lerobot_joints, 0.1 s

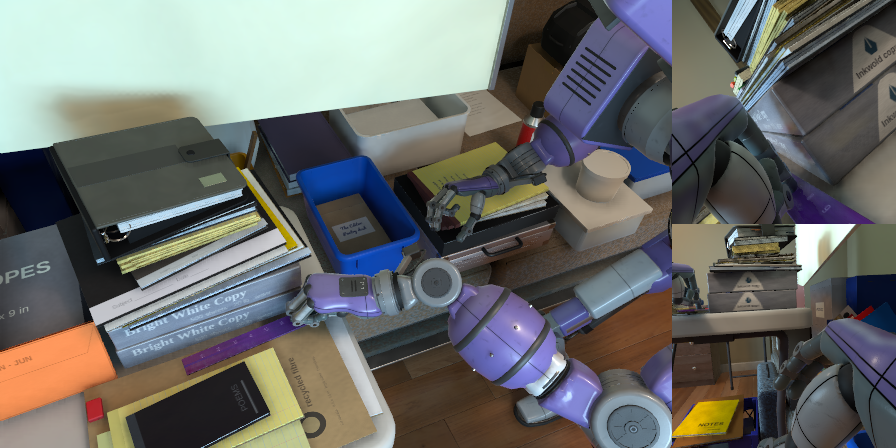R joints -30 25 20 129 0 13 69, 308 -280 659, 61 48 -63, 79 -41 46, 44, tips 15 17 124, 24 76 125, 7 77 125, -10 40 66. L joints 83 5 -57 87 -10 -54 51, 674 -120 759, 55 -19 -81, -77 26 -58, 0, tips 21 -44 80, 17 -51 126, 6 -44 74, -10 -40 66. Torso joints 231. Camera 799 363 1471, -25 -65 -71, -93 36 0
{"right_j1.pos": -29.5, "right_j2.pos": 24.6, "right_j3.pos": 20.2, "right_j4.pos": 128.7, "right_j5.pos": 0.3, "right_j6.pos": 13.3, "right_j7.pos": 68.5, "right_grip.pos": 46, "right_thumb_x.pos": 14.8, "right_thumb_y.pos": 17.1, "right_thumb_z.pos": 124.5, "right_index_x.pos": 23.6, "right_index_y.pos": 76.4, "right_index_z.pos": 125.5, "right_middle_x.pos": 6.7, "right_middle_y.pos": 76.5, "right_middle_z.pos": 125.0, "right_ring_x.pos": -9.9, "right_ring_y.pos": 40.2, "right_ring_z.pos": 66.3, "left_j1.pos": 83.4, "left_j2.pos": 4.7, "left_j3.pos": -56.7, "left_j4.pos": 86.8, "left_j5.pos": -10.1, "left_j6.pos": -53.6, "left_j7.pos": 51.4, "left_grip.pos": 0, "left_thumb_x.pos": 21.1, "left_thumb_y.pos": -44.1, "left_thumb_z.pos": 80.3, "left_index_x.pos": 17.0, "left_index_y.pos": -51.1, "left_index_z.pos": 125.6, "left_middle_x.pos": 6.1, "left_middle_y.pos": -43.7, "left_middle_z.pos": 74.3, "left_ring_x.pos": -9.7, "left_ring_y.pos": -40.2, "left_ring_z.pos": 66.0, "t1.pos": 231.2}

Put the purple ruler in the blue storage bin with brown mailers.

{"right_j1.pos": -23.6, "right_j2.pos": 28.0, "right_j3.pos": 18.5, "right_j4.pos": 123.9, "right_j5.pos": -0.2, "right_j6.pos": 21.2, "right_j7.pos": 68.0, "right_grip.pos": 47, "right_thumb_x.pos": 14.8, "right_thumb_y.pos": 16.3, "right_thumb_z.pos": 124.4, "right_index_x.pos": 23.7, "right_index_y.pos": 76.4, "right_index_z.pos": 125.6, "right_middle_x.pos": 6.7, "right_middle_y.pos": 76.5, "right_middle_z.pos": 125.2, "right_ring_x.pos": -10.0, "right_ring_y.pos": 40.5, "right_ring_z.pos": 66.5, "left_j1.pos": 81.2, "left_j2.pos": 5.2, "left_j3.pos": -57.1, "left_j4.pos": 91.3, "left_j5.pos": -11.5, "left_j6.pos": -56.8, "left_j7.pos": 51.2, "left_grip.pos": 0, "left_thumb_x.pos": 21.3, "left_thumb_y.pos": -44.6, "left_thumb_z.pos": 80.4, "left_index_x.pos": 17.7, "left_index_y.pos": -45.6, "left_index_z.pos": 123.4, "left_middle_x.pos": 6.1, "left_middle_y.pos": -43.5, "left_middle_z.pos": 74.8, "left_ring_x.pos": -9.7, "left_ring_y.pos": -40.4, "left_ring_z.pos": 65.7, "t1.pos": 231.1}
